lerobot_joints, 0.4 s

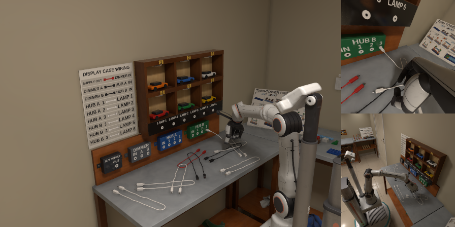R joints 25 5 99 -23 51 32, 623 -246 62, 17 22 -96, 51 -85 -10, 6, tips 24 47 154, 25 87 156, 9 62 105, -14 57 94, -30 55 84. Torso joints 290. Base. Camera -475 1135 835, 72 -62 -31, -66 -75 -4
{"j1.pos": 24.7, "j2.pos": 4.5, "j3.pos": 99.0, "j4.pos": -23.3, "j5.pos": 50.6, "j6.pos": 31.9, "grip.pos": 5, "thumb_x.pos": 23.9, "thumb_y.pos": 46.9, "thumb_z.pos": 154.2, "index_x.pos": 25.2, "index_y.pos": 87.3, "index_z.pos": 156.3, "middle_x.pos": 8.8, "middle_y.pos": 61.8, "middle_z.pos": 104.9, "ring_x.pos": -13.7, "ring_y.pos": 56.9, "ring_z.pos": 93.8, "little_x.pos": -30.0, "little_y.pos": 55.3, "little_z.pos": 84.2, "t1.pos": 289.9, "forward.pos": 0.0, "left.pos": 0.0, "turn_left.pos": 0.0}

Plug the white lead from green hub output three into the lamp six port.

{"j1.pos": 31.2, "j2.pos": 7.3, "j3.pos": 98.3, "j4.pos": 1.1, "j5.pos": 50.4, "j6.pos": 1.2, "grip.pos": 5, "thumb_x.pos": 24.0, "thumb_y.pos": 47.0, "thumb_z.pos": 154.1, "index_x.pos": 25.1, "index_y.pos": 86.8, "index_z.pos": 156.2, "middle_x.pos": 8.6, "middle_y.pos": 62.4, "middle_z.pos": 104.7, "ring_x.pos": -13.8, "ring_y.pos": 56.9, "ring_z.pos": 93.8, "little_x.pos": -29.7, "little_y.pos": 55.2, "little_z.pos": 84.2, "t1.pos": 289.9, "forward.pos": 0.0, "left.pos": 0.0, "turn_left.pos": 0.0}
